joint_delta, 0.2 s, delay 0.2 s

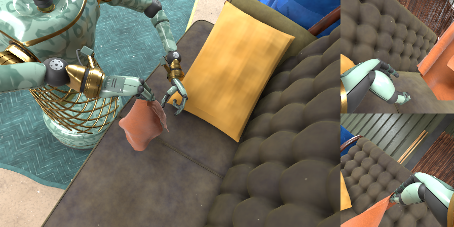R joints 169 42 39 130 55 30 -79, 419 -80 818, 51 32 -80, 78 21 59, 0, tips 12 36 105, 14 46 106, 5 38 53. L joints 37 48 118 92 -31 -15 -25, 440 48 547, -4 -94 -34, -99 9 -14, 29, tips 13 -11 104, 13 -67 105, 5 -37 63. Torso joints 324. Camera 539 -311 1317, -11 41 -91, 86 49 12

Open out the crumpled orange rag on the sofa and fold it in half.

R500500500500500500500501t507541472i510458469m500500500 L500500500500500500500499t500500500i499500500m500500500
